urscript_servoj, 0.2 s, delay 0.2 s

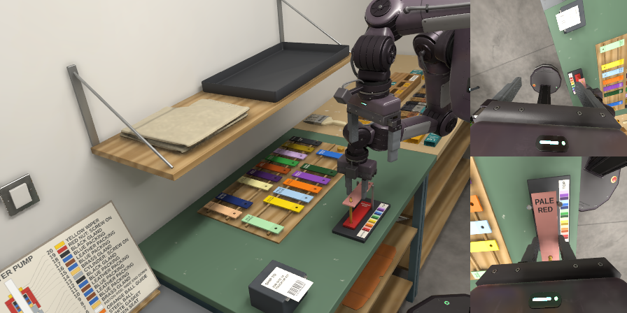R joints -21 7 -2 125 25 -105 136, 334 -260 116, 0 0 -100, -42 91 0, 39. L joints 131 1 -117 75 -78 46 158, 512 -6 447, 0 0 -100, 0 -100 0, 110. Torso joints 866. Base. Camera 1116 641 909, -35 -81 -47, -88 45 -13
servoj([-0.3664, 0.1277, -0.0358, 2.1748, 0.4309, -1.8249, 2.3698]) # right
rq_move(165) # right
servoj([2.2820, 0.0238, -2.0345, 1.3056, -1.3669, 0.7955, 2.7627]) # left
rq_move(0) # left
set_torso([0.866])
set_base([0.000, 0.000, 0.0000])

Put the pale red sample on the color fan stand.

servoj([-0.3696, 0.1212, -0.0344, 2.1642, 0.4326, -1.8097, 2.3638]) # right
rq_move(252) # right
set_base([0.000, 0.000, -0.0002])
